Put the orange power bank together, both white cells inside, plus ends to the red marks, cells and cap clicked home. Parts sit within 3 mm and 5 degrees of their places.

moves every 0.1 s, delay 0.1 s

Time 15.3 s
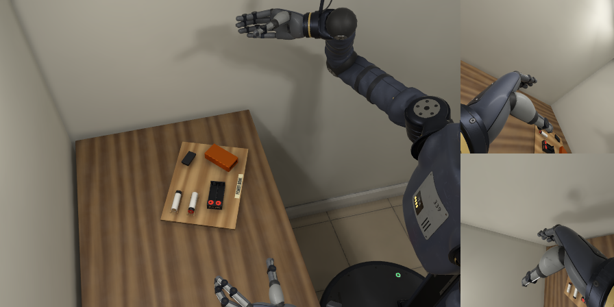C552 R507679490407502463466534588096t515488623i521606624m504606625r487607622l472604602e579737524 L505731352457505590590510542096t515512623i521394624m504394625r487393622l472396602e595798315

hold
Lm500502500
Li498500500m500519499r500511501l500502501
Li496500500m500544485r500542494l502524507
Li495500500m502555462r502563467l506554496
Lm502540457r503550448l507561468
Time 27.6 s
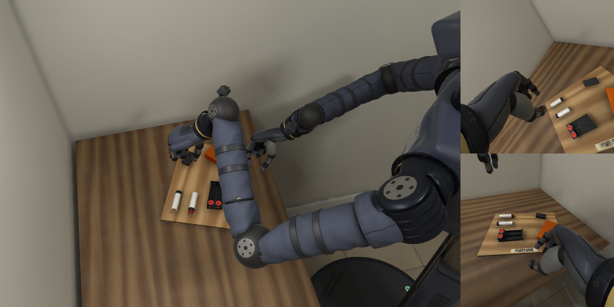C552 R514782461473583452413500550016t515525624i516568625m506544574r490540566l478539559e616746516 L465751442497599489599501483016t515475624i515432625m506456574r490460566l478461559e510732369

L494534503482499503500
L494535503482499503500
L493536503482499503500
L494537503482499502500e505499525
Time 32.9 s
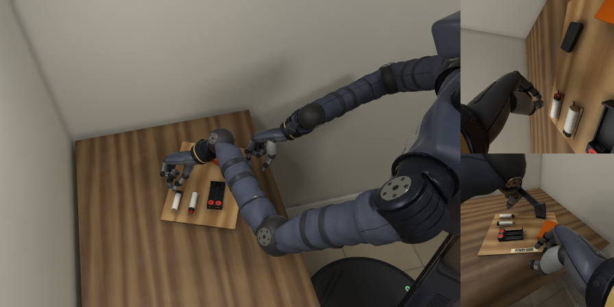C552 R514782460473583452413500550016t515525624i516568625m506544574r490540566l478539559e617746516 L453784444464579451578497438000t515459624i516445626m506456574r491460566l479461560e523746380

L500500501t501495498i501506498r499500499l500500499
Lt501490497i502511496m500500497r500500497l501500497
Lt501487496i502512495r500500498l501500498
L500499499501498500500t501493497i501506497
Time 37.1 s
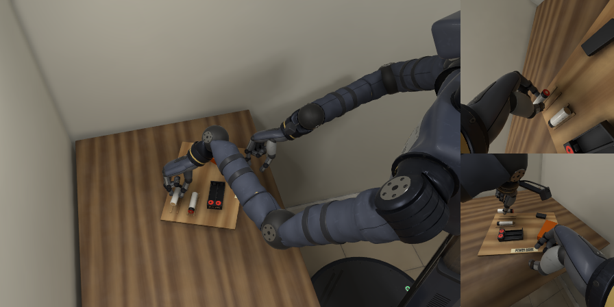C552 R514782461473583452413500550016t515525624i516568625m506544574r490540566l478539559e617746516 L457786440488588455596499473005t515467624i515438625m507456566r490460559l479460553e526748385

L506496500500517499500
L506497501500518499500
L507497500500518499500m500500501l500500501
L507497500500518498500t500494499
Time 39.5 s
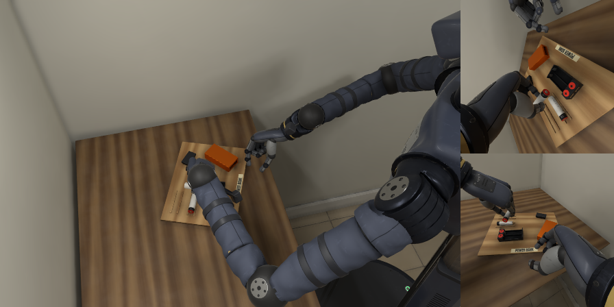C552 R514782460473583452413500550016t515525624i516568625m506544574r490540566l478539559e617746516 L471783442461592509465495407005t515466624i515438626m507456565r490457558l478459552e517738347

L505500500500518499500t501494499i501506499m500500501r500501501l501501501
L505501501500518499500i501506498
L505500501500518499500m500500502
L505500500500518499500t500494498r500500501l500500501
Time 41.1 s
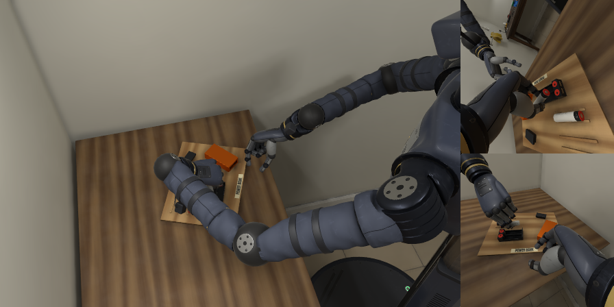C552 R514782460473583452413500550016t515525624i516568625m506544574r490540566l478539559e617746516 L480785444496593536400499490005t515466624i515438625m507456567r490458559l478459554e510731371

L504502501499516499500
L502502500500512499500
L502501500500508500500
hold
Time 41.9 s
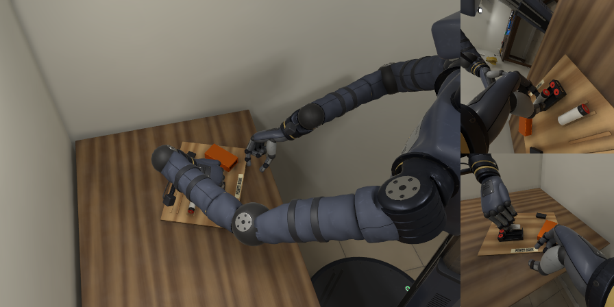C552 R514782461473583452413500550016t515525624i516568625m506544574r490540566l478539559e617746516 L482786444504593535401500510005t515466624i515438625m507456567r490458559l478459554e509728379

L499507501502502500500
L500507500
L500506500
L500505502
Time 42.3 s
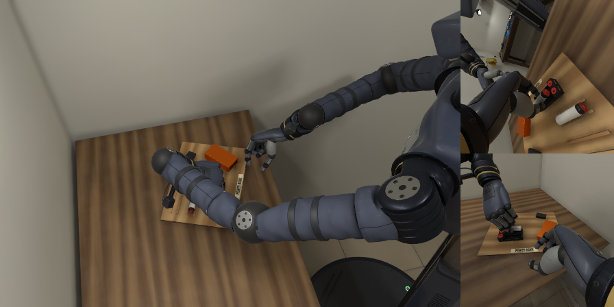C552 R514782461473583452413500550016t515525624i516568625m506544574r490540566l478539559e617746516 L482789444505593537401500512005t515466624i515438625m507456567r490458559l478459554e510729381

L500502504
L501501503502500500500
L501502501504500500500
L500504499506500500500
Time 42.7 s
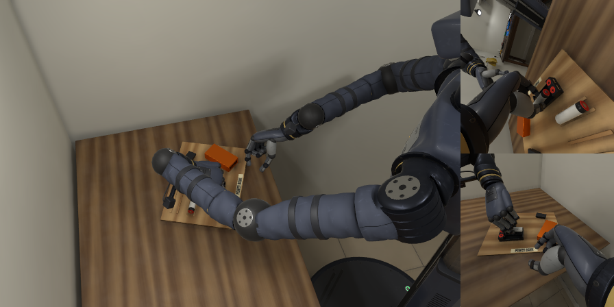C552 R514782461473583452413500550016t515525624i516568625m506544574r490540566l478539559e617746516 L482790446505592540401500512005t515466624i515438625m507456567r490458559l478459554e510729381

L499504498507500499500t500496499i501505499
L499505498506500499500t500499500i500502500
L500506499505500500500t500501500i500499500
Lt500502500i500498500
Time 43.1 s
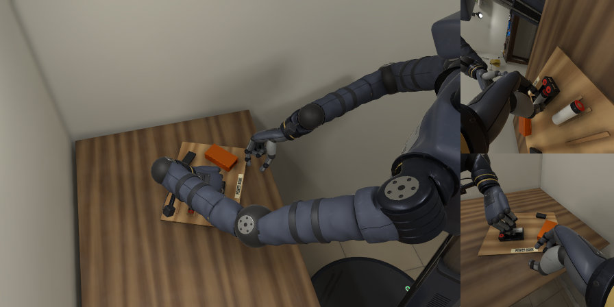C552 R514782460473583452413500550016t515525624i516568625m506544574r490540566l478539559e617746516 L482792445505588548401500512006t515467625i515437626m507456567r490458559l478459554e511731379

Lt500503500i500497500
hold
Lt500503500i500499500m500500501r500500501l500500501
Lm500501503r500500502l500501503
Lm499501505r500500503l501502503
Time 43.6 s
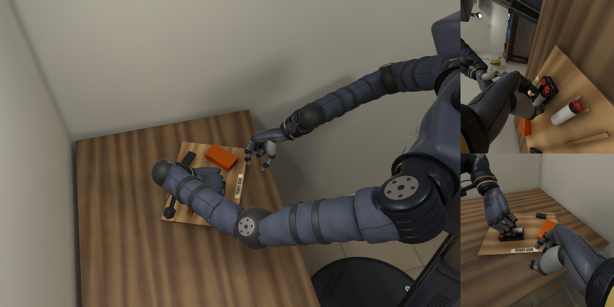C552 R514782461473583452413500550016t515525624i516568625m506544574r490540566l478539559e617746516 L482793445505587548401499512011t515471625i516434626m507456568r490458560l478460555e511732379

Lm499500505l501501504
L501496499498500500500m500501503r500500502
L501491499497500500500t500495500i500505500m500500503r500501504l500500502e496494497
L500489500497500500500t500494500i500506500
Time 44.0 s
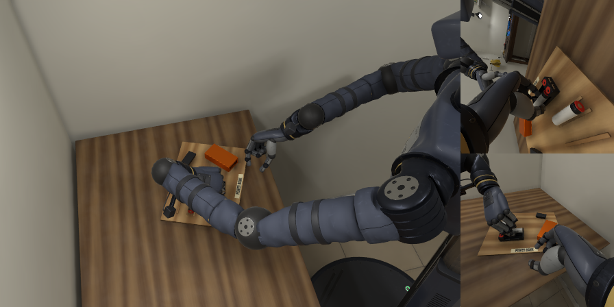C552 R514782461473583452413500550016t515525624i516568625m506544574r490540566l478539559e617746516 L482791445505589546401500512010t515471625i516435626m506457573r490459564l479461559e510730378

L501490500497500500500t500494500i500506500r500501502
L501495499t500495500i501507500
Lt500495500i501506500
Lt500495500i501507500
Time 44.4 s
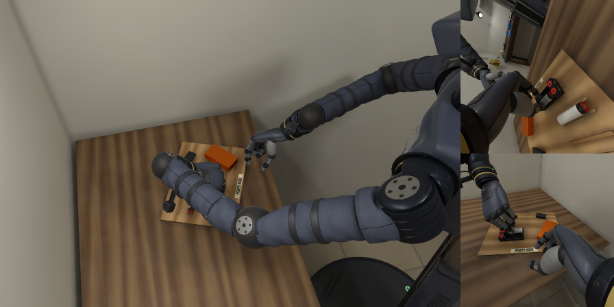C552 R514782461473583452413500550016t515525624i516568625m506544574r490540566l478539559e617746516 L482788445505590544401500512000t515464625i516444626m506457574r490460566l479461559e510729378

Lt500495499i501506499
Lt500496499i500504499
Lt500492497i501509497m500500499r500500499
L500501500t500491497i501510497m500500497r500500497l501500497
L500503500t500496499i501505499
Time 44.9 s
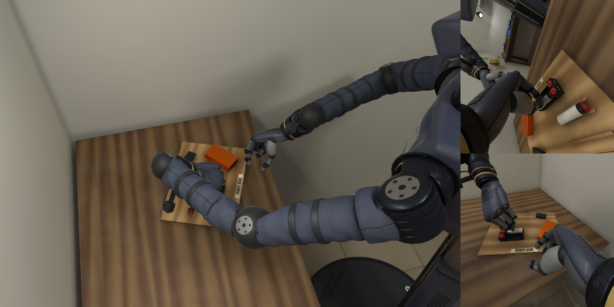C552 R514782460473583452413500550016t515525624i516568625m506544574r490540566l478539559e617746516 L482788445505590544401500512000t515459624i517448626m506457574r490460565l479461559e510729378

L500505500m500500497r500500497
L500507500t501495499m500500497r500500497l500499498
L500508500i501505499m500500497r500499498
L500509500t502485495i502513495
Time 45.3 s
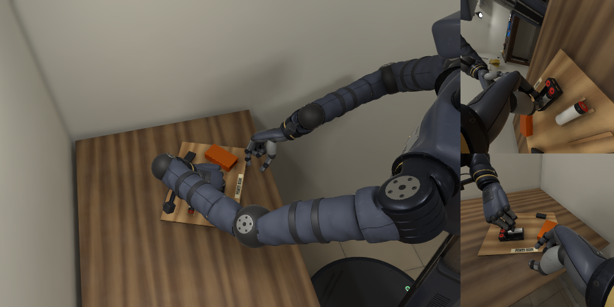C552 R514781460473583452413500550016t515525624i516568625m506544574r490540566l478539559e617746516 L482790445505590544401500512000t515461625i517450625m506457570r490460562l479460556e510730379

L500510500t503474489i504524488m500499498r500499499l500499499
L500509500t504470486i506528485m500500497r500499497l500499498
Lm500500497
Lt504476490i505523489m500500497r499499497l500499498
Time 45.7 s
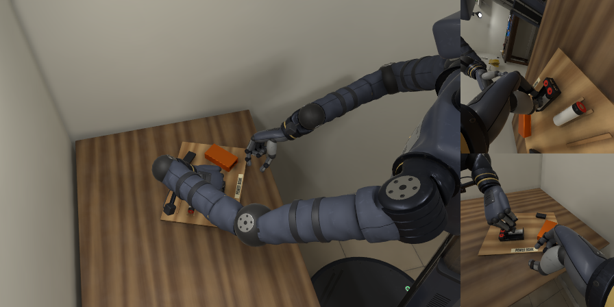C552 R514781460472583452413500550016t515525624i516568625m506544574r490540566l478539559e617746516 L482791445505590544401500512000t514459624i517450625m506456566r490458559l479459554e510730379

Lt503482493i503518492
Lt502487495i502512495m500499500r499500500
R498500500 Lt502493497i501508497m500500503r500501502l501501502
R494496498500499500500 L499504500i501508497m500500504r500501503
R488492496500497500500 L499499499499499500500t502492497
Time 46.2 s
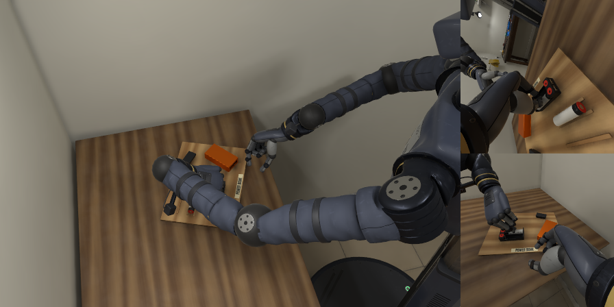C552 R514781460473583452413500549016t515525624i516568625m506544574r490540566l478539559e616746516 L482791445505590544401500512000t514459624i517449625m506456566r490458559l479459553e510730379

R478487492501495500500 L498490497499498500500t502501500i500498500m500500503r500500502l500500502
R470482488501494499500 L496481493499496500500t501519502i499480502m500501504r500500503l501502503
R466480485501492499500 L492475484498492499500t501530501i498470501m500500505r500499503l500502503
R464481484501491500500 L490473476498488499500t500528500i499470500m500500504r500500502l500501504
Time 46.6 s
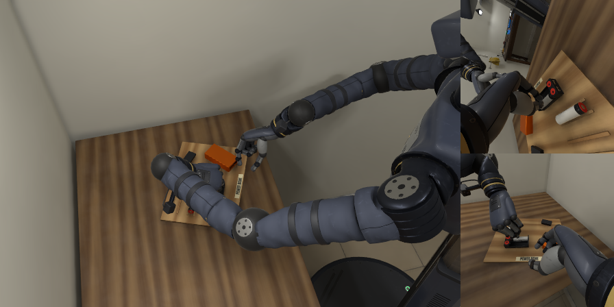C552 R504775456477584451409500542016t515525624i516568625m506544574r490540566l478539559e603741514 L481786443503590543400500507006t515469625i516438627m506457571r490459562l479461557e509729372

R462485484501491500500 L487474472497486499500i499483498r500500502l500500502
R461489484501491500500e461480485 L485476470496485498500
R460493484501491500500 L484480470496484498500l500500501e497491468
R459497484501491500500 L485484470497484499500i500499500r500501501
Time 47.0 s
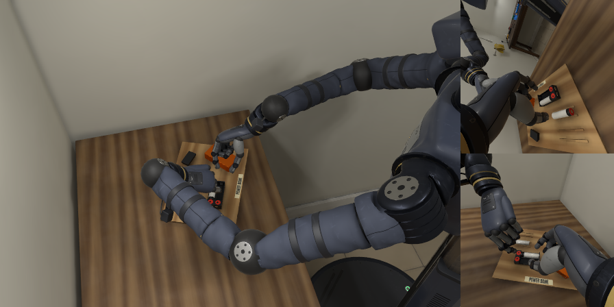C552 R487769448485585449404500529016t515525624i516568625m506544574r490540566l478539559e585733506 L475775430496593538401502485040t515491625i515416625m506456574r490459565l479461559e508727357

R461502484501492500500 L485487469497484499500
R465505485501493500500 L485490469496484499500r500501501
R474506489501494501500e477486475 L484493470496484499500
R483505493500496501500e484486485 L485497470496484499500
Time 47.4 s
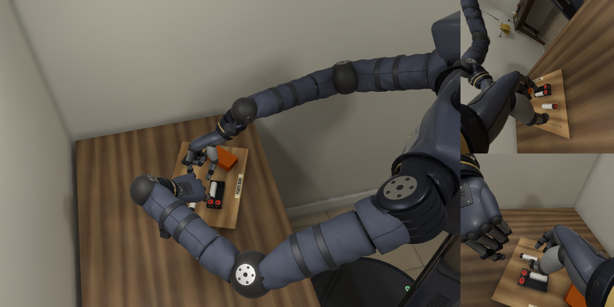C552 R471770441492586449401501516016t515525624i516568625m506544574r490540566l478539559e572726493 L468770416488595530408501461041t515492625i515415625m506456574r490460566l478461560e509724345

R492503498 L485499472497484499500
L487501474497486499500
L490502480498489499500
L493502487498493500500
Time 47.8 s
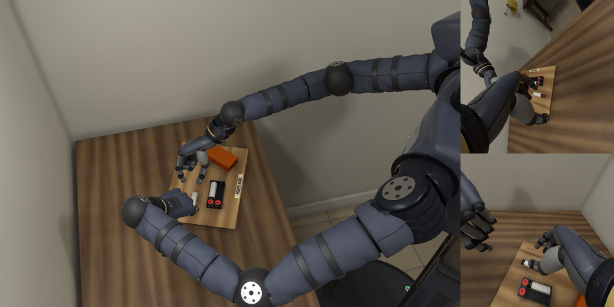C552 R468771440493585449401500514016t515525624i516568625m506544574r490540566l478539559e570724491 L461770403484596523419501441041t515492625i515415625m506456574r490460566l478461560e511723337

L497502494499497500500
hold
hold
hold
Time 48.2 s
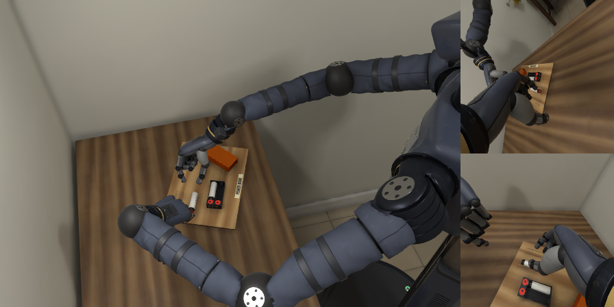C552 R468771440493585449401500514016t515525624i516568625m506544574r490540566l478539559e571724491 L460770401484596521422500438041t515492625i515415625m506456574r490460566l478461560e511723336

R501502500 L500502500
R500509500e500508500 L500509500e499506499
R500518501e500517500 L501517500e499516499
R500522500e500522499 L500522500e500522500
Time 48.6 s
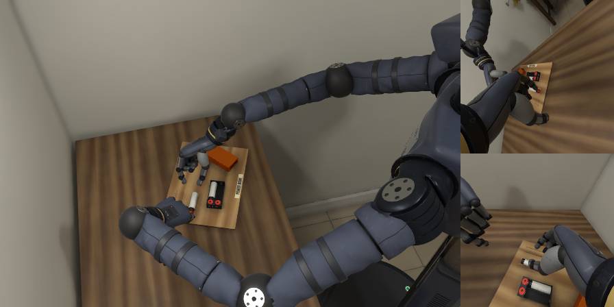C552 R468776440493586449401500514016t515525624i516568625m506544574r490540566l478539559e571728491 L460774401483596521422500438041t515492625i515415625m506456574r490460566l478461560e511726336

R500522500e500521499 L500522501e500521501
R500518500e500519500 L500518501e500519500
R501510500e499513501 L501510500e499513499
hold
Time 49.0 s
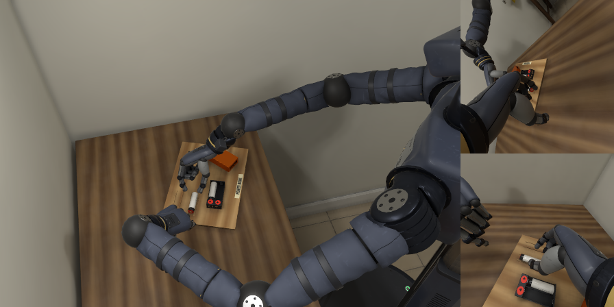C552 R468783440493585449401500514016t515525624i516568625m506544574r490540566l478539559e571736491 L460782401484596521422500438041t515492625i515415625m506456574r490460566l478461560e511734336

R500500500
L500500500
hold
hold
